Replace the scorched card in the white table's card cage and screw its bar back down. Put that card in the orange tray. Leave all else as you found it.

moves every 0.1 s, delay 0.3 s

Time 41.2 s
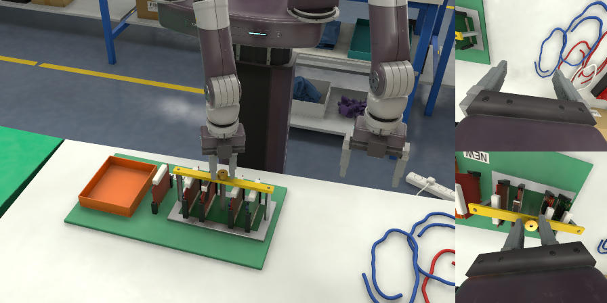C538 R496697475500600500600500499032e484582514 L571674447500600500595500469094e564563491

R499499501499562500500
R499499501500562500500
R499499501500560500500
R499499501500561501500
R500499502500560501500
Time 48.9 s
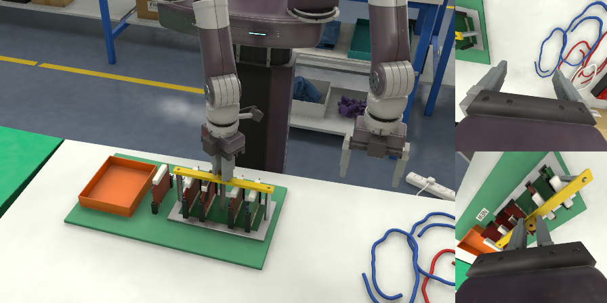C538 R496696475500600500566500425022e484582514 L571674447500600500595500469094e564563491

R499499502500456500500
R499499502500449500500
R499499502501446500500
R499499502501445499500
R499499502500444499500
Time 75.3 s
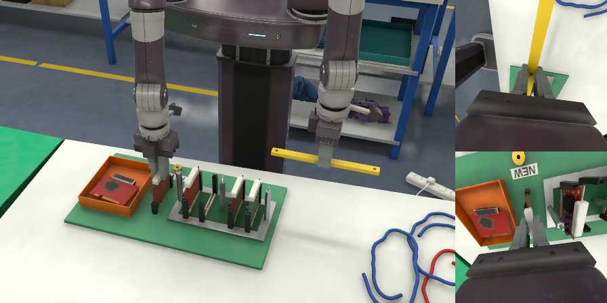C538 R458707487501600500595500469013e459586515 L554685473500600500470500405018e554561494

R500487501
R500473501
R500458501
R500448501
R501442500
R505445499
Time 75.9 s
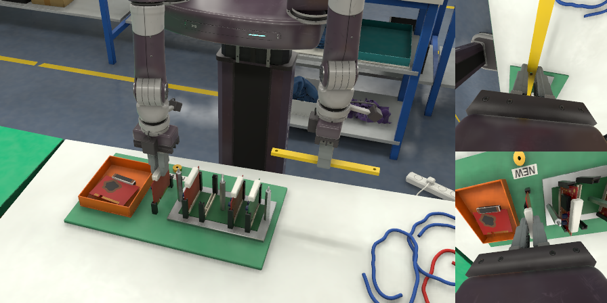C538 R458702487500600500595500469013e459581516 L554685473500600500470500405018e554561494

R522462493
R540479487
R552492483
R553500483
R546512486
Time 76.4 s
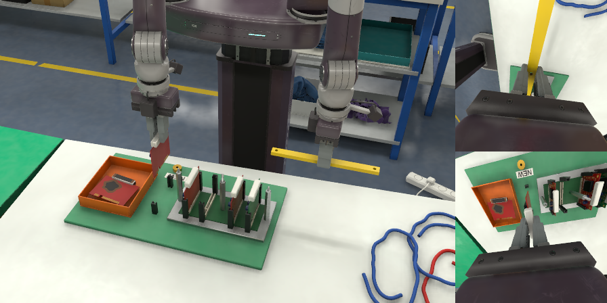C538 R461677486500600500595500469013e462561525 L554685473500600500470500405018e554561494

R535524489
R519529495
R507526499
R501515501
R500505502
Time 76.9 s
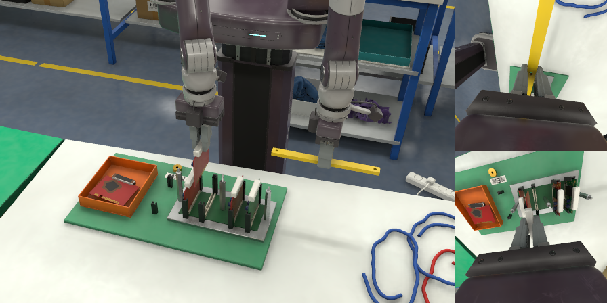C538 R485680478499600501595501469013e477568520 L554685473500600500470500405018e554561494

hold
hold
R499499501
hold
hold
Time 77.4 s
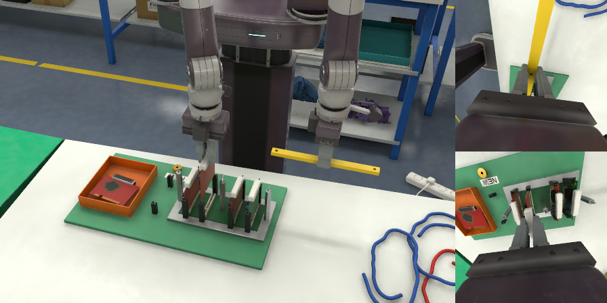C538 R487687478500600500595500469013e478574518 L554685473500600500470500405018e554561494

hold
R500500501
R500502501
R500506501499500501500
R500509502
R499507502
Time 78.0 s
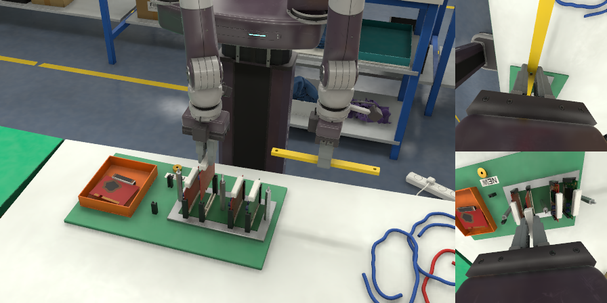C538 R487688478500600500595500469013e478574518 L554685473500600500470500405018e554561494

hold
hold
hold
hold
R499510501
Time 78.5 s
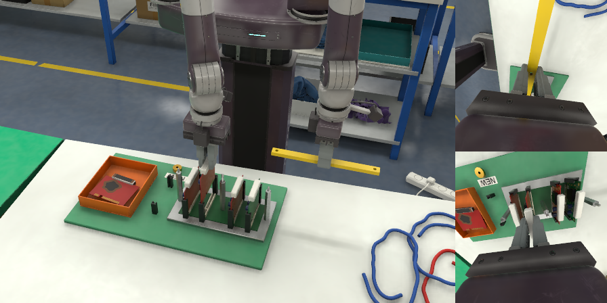C538 R487691478500600500595500469013e478576517 L554685473500600500470500405018e554561494

R499521501
R499526501
R499524501
R499518501
R499513501
R499510501
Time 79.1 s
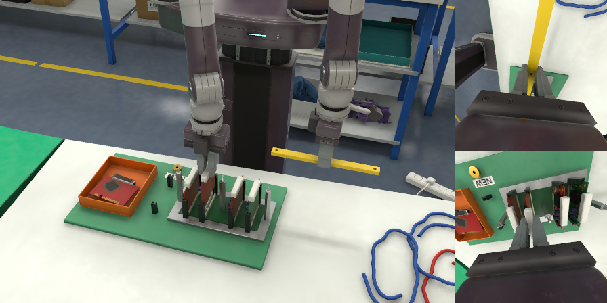C538 R487698478500600500595500469013e479582515 L554685473500600500470500405018e554561494

R499510501
hold
R498509501
hold
hold
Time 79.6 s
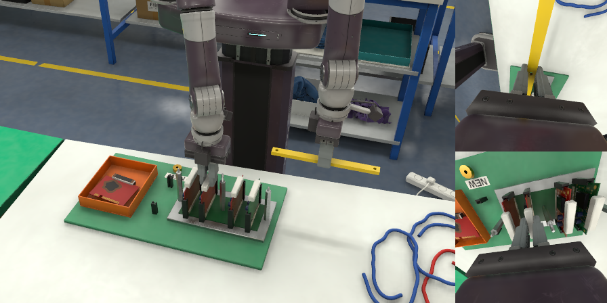C538 R488704478500600500595500469013e479588514 L554685473500600500470500405018e554561494

R498506501
R498503501
R499500501
R499497501
hold
hold
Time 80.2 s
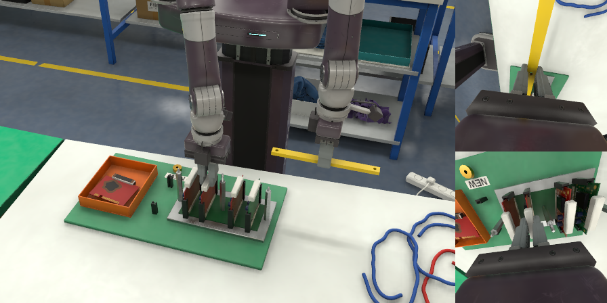C538 R488704478500600500595500469013e479588514 L554685473500600500470500405018e554562494

hold
hold
R499499501500500500500
hold
hold
hold
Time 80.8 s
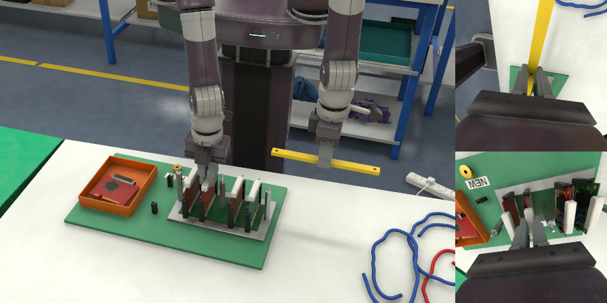C538 R488704478500600500595500469013e479587514 L554685473500600500470500405018e554561494

hold
hold
hold
hold
R499499501500500500512
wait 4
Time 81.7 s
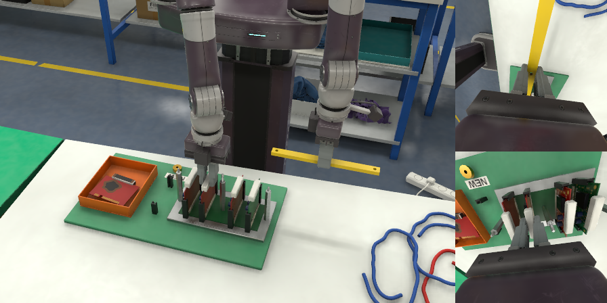C538 R488704478500600500595500469025e479588514 L554685473500600500470500405018e554561494

R500492501
R499481501
R496471506499499500500 L493499502
R492466514500497500500 L483499503
R486474525500493500500 L469499504
R479489537501489500517 L457500504
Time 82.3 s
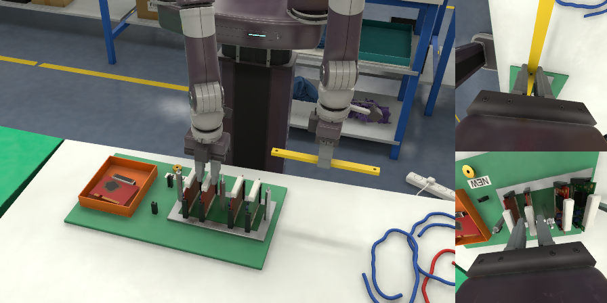C538 R487701478500600500595500469025e479585515 L554685473500600500470500405018e554561494

R474500545501487500500 L449501504
R473503547501486500500 L447501504
R474505547500485500500 L447501504
R475508546500485500500 L447501504
R478519541501487500500 L446502504
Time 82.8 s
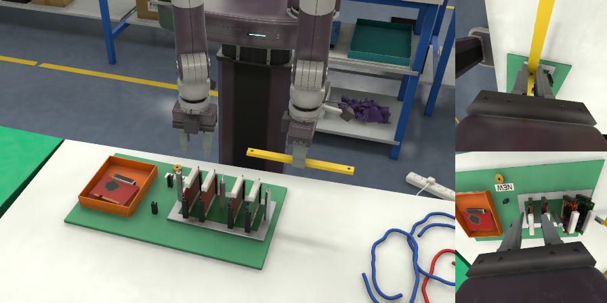C538 R479691492500600500599500483042e474571521 L537686474501600500470500405018e541562495

R483532531501491500500 L447502504
R489541520 L450503503
R495545510500499500500 L456505503
R499541504 L469509503
R501531502 L484515502
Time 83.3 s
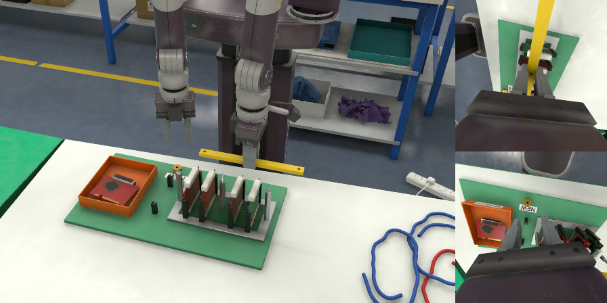C538 R467700512500600500600500507042e466574523 L509687475501600500470500405018e522566498

R501517501 L495513501
R501507501 L500506501
hold
hold
hold
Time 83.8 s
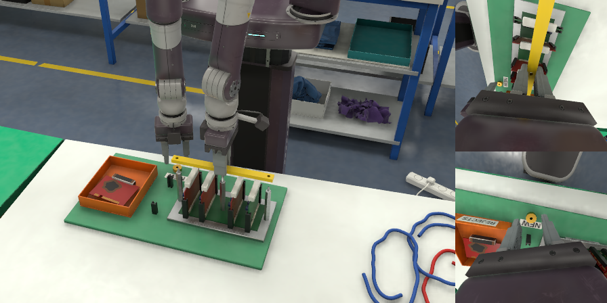C538 R465718515500600500600500508042e465591518 L495693476500600501470501405018e513572499

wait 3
L501499501
hold
hold
R500500501 L501500501
R500507500 L501504500499501500500
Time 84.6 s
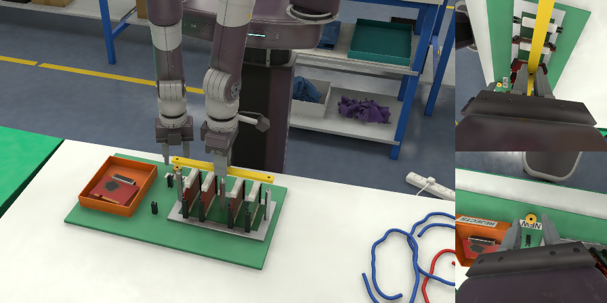C538 R465719515500600500600500508042e465592518 L495693476500600500470500405018e513573499

R500514500 L501509500
R500517500 L500512501
R500515500 L500512501
R500509501 L500512501500500500500
L501512501
L501507501
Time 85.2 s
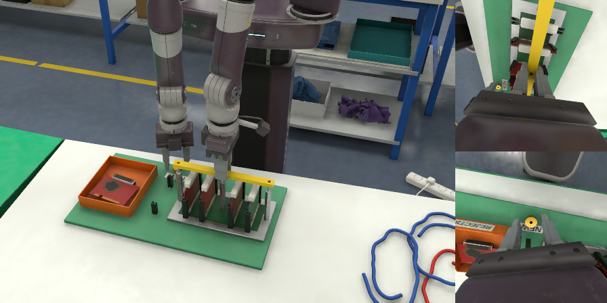C538 R465724515500600500600500508042e465597517 L496697476500600500469500405018e512576498

hold
hold
R500499500500500500472
R500499500
hold
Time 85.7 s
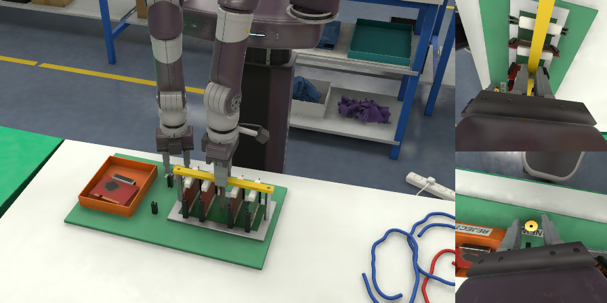C538 R465726515500600500600500508042e465599517 L496701476500600500469500405018e511579497

hold
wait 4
L500499501
hold
hold
hold
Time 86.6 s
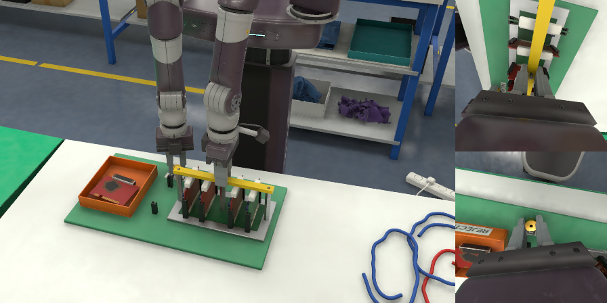C538 R465726515500600500600500508022e465599517 L496701476500600500469500405018e511579497

L501499501500500500516
hold
hold
hold
R500496501500498500500 L500496500
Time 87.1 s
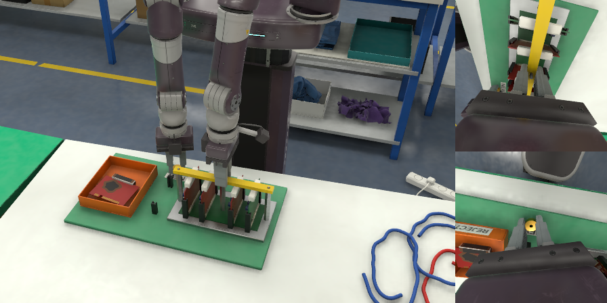C538 R465726514500600500600500508022e465599517 L496701476500600500469500405029e511579497

R500486501500494500500 L500487501
R500474500500484500500 L502477501
R501461500500467500500 L509467501
R501453501500453500500 L521467500
R501449501500446500500 L536479500
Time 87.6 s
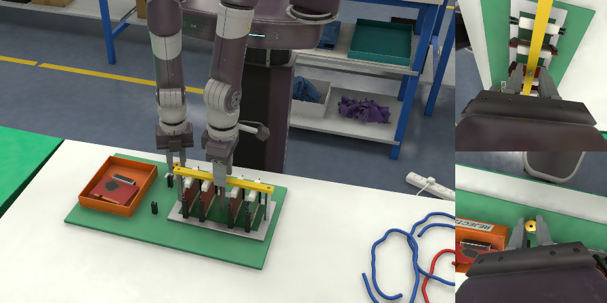C538 R465722514500600500599500514022e465597517 L496698476500600500469500405034e512577498

R502451498501444500500 L548492499
R506456493501444500500 L552497499
R511465486501444500500 L553497498
R517476478500443500500e515479491 L553497499
R522486471500443500500 L553497499
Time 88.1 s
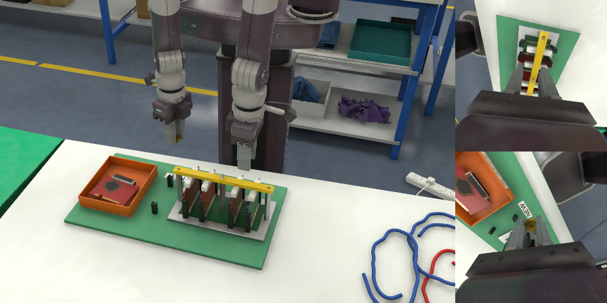C538 R466698514500600500552500585022e465574523 L512687475499600500469500405034e522565499

R529492463500440499500 L554496500
R532497460500441499500 L553497500
R532500458500444499500 L552497499
R532500458500444499500 L546497499
R531500458499444498500 L536498500
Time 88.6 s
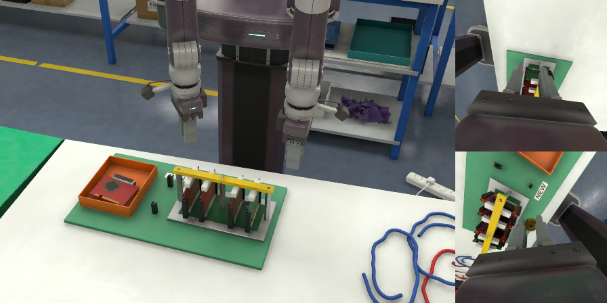C538 R477689499499600501454499589022e473564519 L539685474499600500469500405034e541562495

R528500463499450498500 L523499501
R521500471499461499500 L511499501
R514499481499473499500
R506499492499487499500
R501499498 L499499502
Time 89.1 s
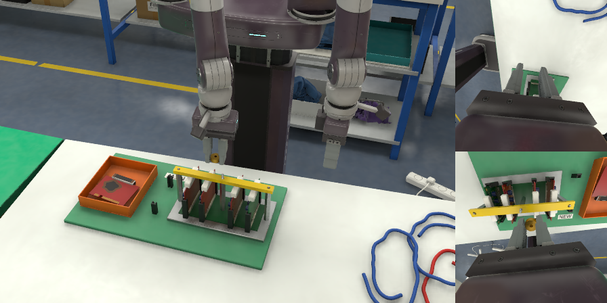C538 R493689479500600501401499514022e482572515 L558685474500600500469500405034e556561495

hold
R499499501
hold
hold
hold
hold
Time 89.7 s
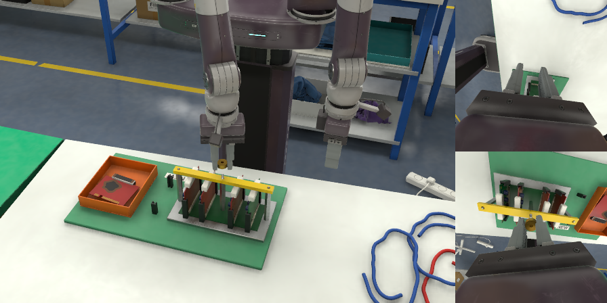C538 R496689475500600500400500497022e484575514 L558685474500600500469500405034e557561495

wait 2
R500506501
R500511501
R500511501
R499507501
R499505501
R499504502
R500502502
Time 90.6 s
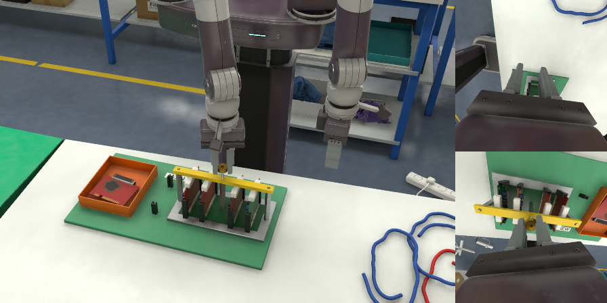C538 R496693475500600501400500497022e485578513 L558685474500600500469500405034e557561495

hold
hold
R499499501
hold
hold
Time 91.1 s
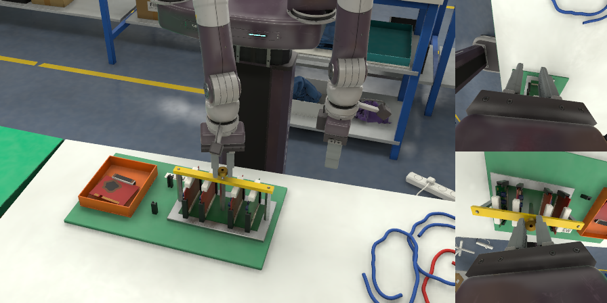C538 R496695475500600500400500497022e485580512 L558685474500600500469500405034e557561495

R499503501
R499506501500502500500
R500505501500516500500
R499501502500532501500
R499501502500546501500
R499501502500554501500
R499501502500558501500
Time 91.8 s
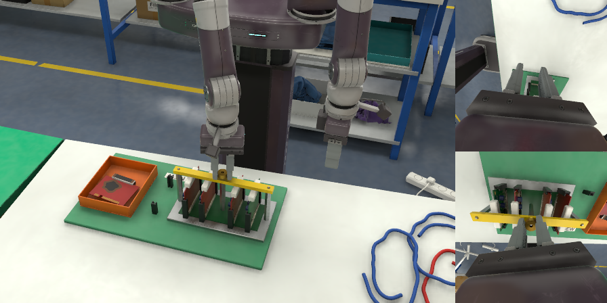C538 R496697475500600500402500519022e485581512 L558685474500600500469500405034e557561495

R500501501500558501500
R500501501500559501500
R500501501500558501500
R500501501501559501500
R500501501501556501500
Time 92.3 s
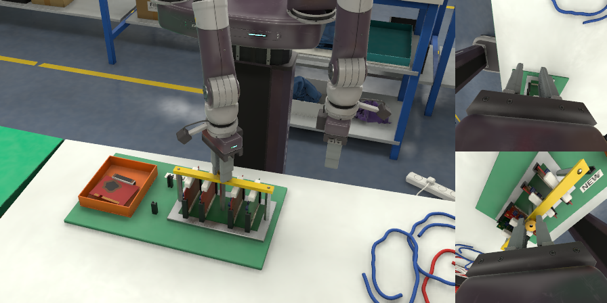C538 R496697475501600500455501589022e485581512 L558685474500600500469500405034e557561495

R500501501500543501500
R500501501500529500500
R500501500500521500500
R500501500500520500500
R500501500500520500500
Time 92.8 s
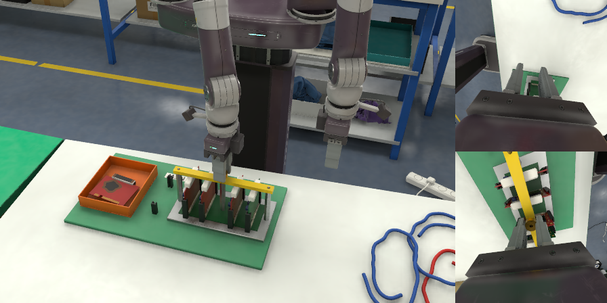C538 R496697475500600500543500590022e485582512 L558685474500600500469500405034e557561495

R500501500500522500500
R500501500500535500500
R500501500500550501500
R500501500500557501500
R500501500500559500500
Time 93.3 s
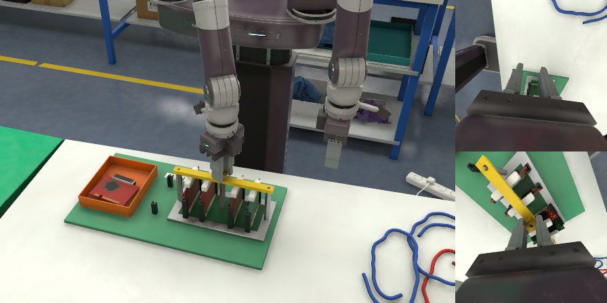C538 R496697475500600500574500567022e485582512 L558685474500600500469500405034e557561495

R499501500499559500500
R499501500499558501500
R499501500500558501500
R499501500500559501500
R499501500499559501500
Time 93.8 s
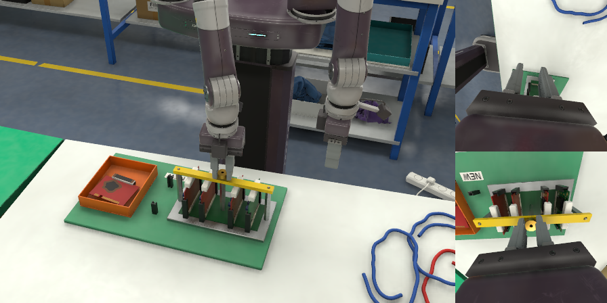C538 R496697475501600500596500471022e485582512 L559685474500600500469500405034e557561495

R499501500500559501500
R498501500500558501500
R498501500500558501500
R498501501500558501500
R498501501500558502500
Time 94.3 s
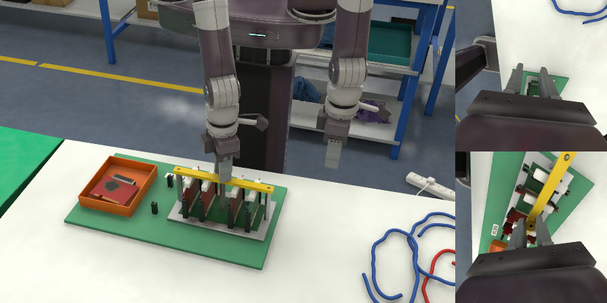C538 R496697475501600500521500402022e485582512 L558685474500600500469500405034e557561495

R498501501500552502500
R498501501500542501500
R499501501500525501500
hold
hold
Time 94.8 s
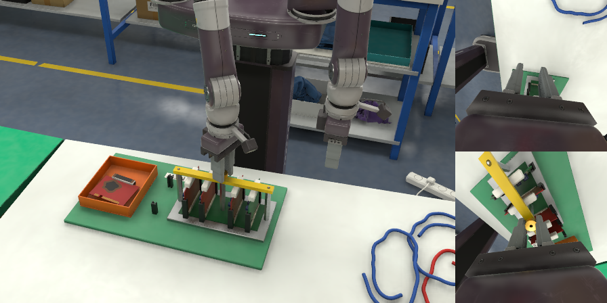C538 R496697475500600500431500428022e485582512 L558685474500600500469500405034e557561495

R499501501500500500500
hold
hold
R499499501
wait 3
R499499501500500500510
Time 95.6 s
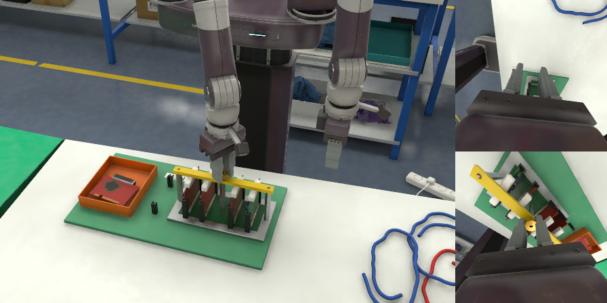C538 R496697475500600500421500439022e485582512 L558685474500600500469500405034e557561495

hold
hold
hold
R500499501500499500500
R500500502500486500500
R499501502500470500500
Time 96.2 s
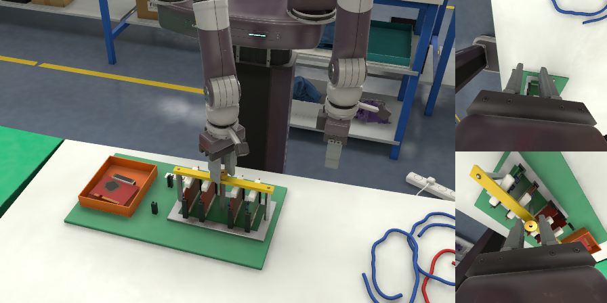C538 R496697475500600500421500439032e485582513 L558685474500600500469500405034e557561495

R499501502500455500500
R499500501500445499500
R500499501500440499500
R499498501500439499500
R499499501500439499500
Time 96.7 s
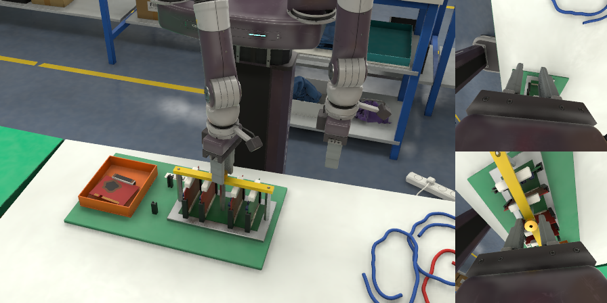C538 R496697475500600500459500409032e485582513 L558685474500600500469500405034e557561495

R499499501500439499500
R500499501500438499500
R500499501500438500500
R500499502500439500500
R499499502500439499500
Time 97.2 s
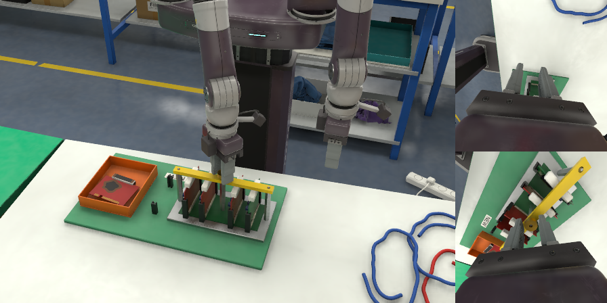C538 R496697475500600500564500423032e485582513 L558685474500600500469500405034e557561495

R499499501500439499500
R499499501500439500500
R500499501500439500500
R500499501500439499500
R499499502500439499500
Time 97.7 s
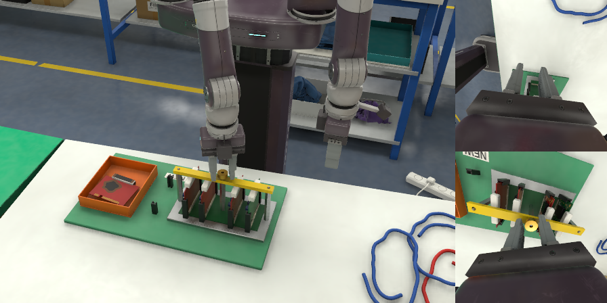C538 R496697475500600500597500523032e485582513 L558685474500600500469500405034e557561495

R499499502500439500500
R499499501500438500500
R500499501500438500500
R500499501500439499500
R500499502500439499500
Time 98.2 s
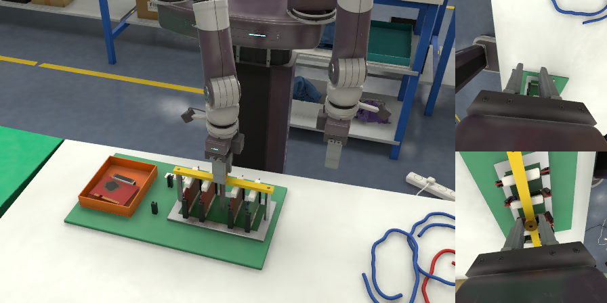C538 R496697475500600500523500597032e485582513 L558685474500600500469500405034e557561495

R499499502500439499500
R499499501500439500500
R499499501500445500500
R499499502500454499500
R499499501500470499500
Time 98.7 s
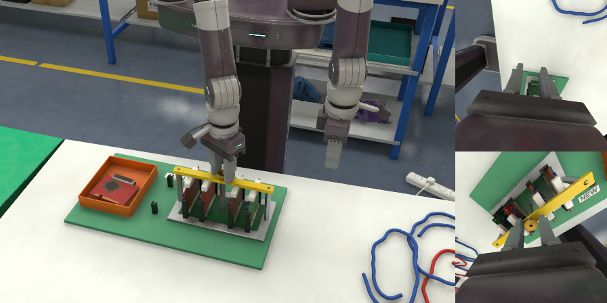C538 R496697475500600500416500554032e485582513 L558685474500600500469500405034e557561495

R499499501499489500482
R500499501499498500500
hold
hold
R500499501500502500500
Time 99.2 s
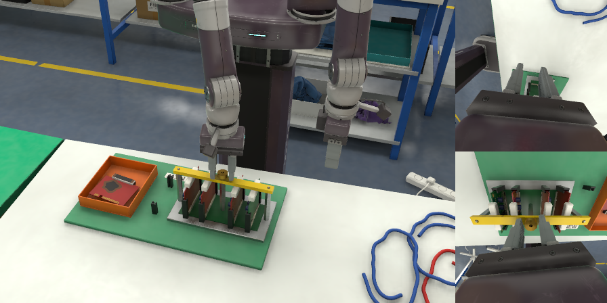C538 R496697475500600500401500512023e485582513 L558685474500600500469500405034e557561495

R500499501500514500500
R500499501500530500500
R499499501500545500500
R499499501500555500500
R499499501500560501500
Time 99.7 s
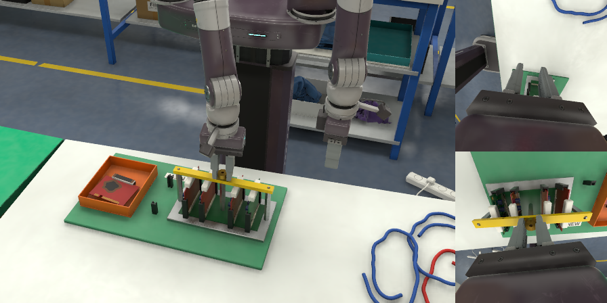C538 R496697475500600500403500526022e485582513 L558685474500600500469500405034e557561495

R499499501500561501500
R499499502500561501500
R499499502500561501500
R499499502500561501500
R499499502500561501500
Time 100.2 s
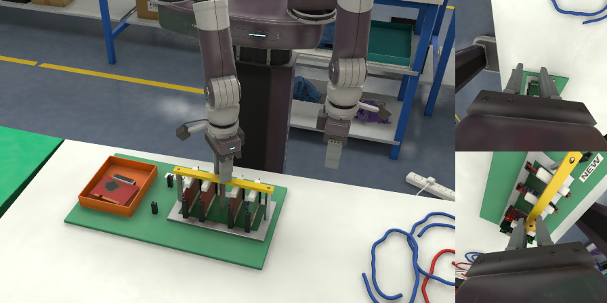C538 R496697475500600500472500596022e485582513 L558685474500600500469500405034e557561495

R499499502500561501500
R499499502501561501500
R499499502501562501500
R499499503500562501500
R499499503500561501500e501498497 Le500501500
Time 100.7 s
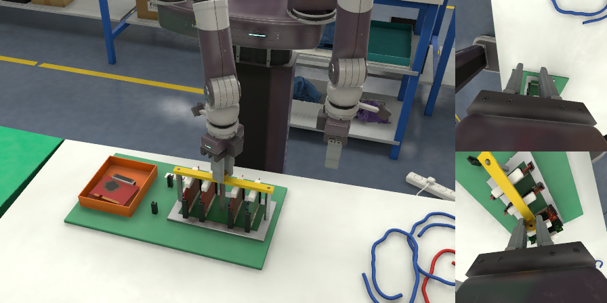C538 R496697475500600500580500560022e485583513 L558685474500600500469500405034e557561495

R500499503500561501500
R500499503500561501500
R500499503500562501500
R500499503500561501500
R500499502500561500500
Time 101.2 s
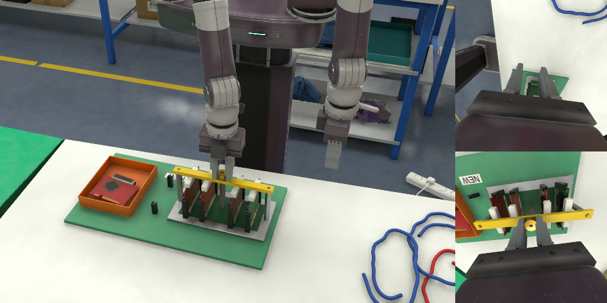C538 R496697475500600500593500464022e485582513 L558685474500600500469500405034e557561495

R500499502500561500500
R500499502500562500500
R500499502500561500500
R500499502500560501500
R500499502500554501500
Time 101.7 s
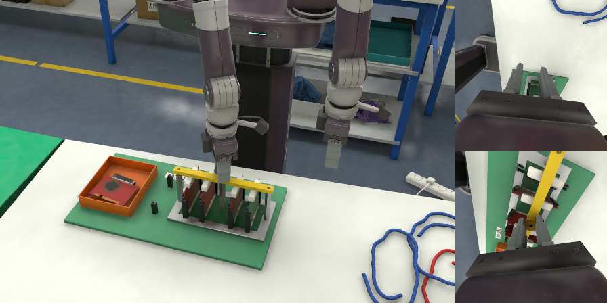C538 R496697475500600499509499400022e485582513 L558685474500600500469500405034e557561495

R500499502500547500500
R500499502500530500500
hold
hold
hold
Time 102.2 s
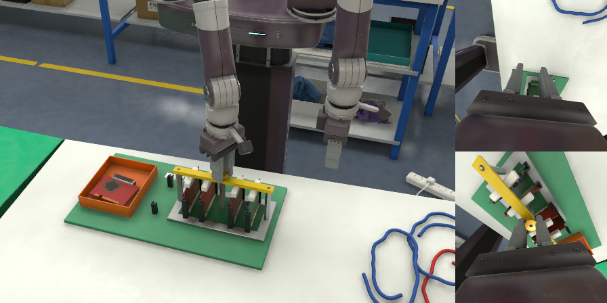C538 R496697475500600500424500435022e485582513 L558685474500600500469500405034e557561495

R500499501500500500510
hold
hold
hold
R499499501500494500500
R499499501500478500500
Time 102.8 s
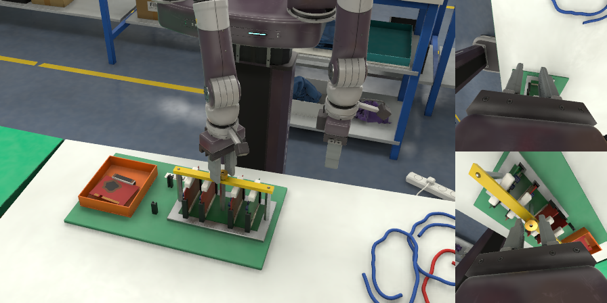C538 R496697475500600500421500439032e485582513 L558685474500600500469500405034e557561495

R499499501500462500500
R500499501500449499500
R500499502500442499500
R499499501500439499500
R499499501500439500500
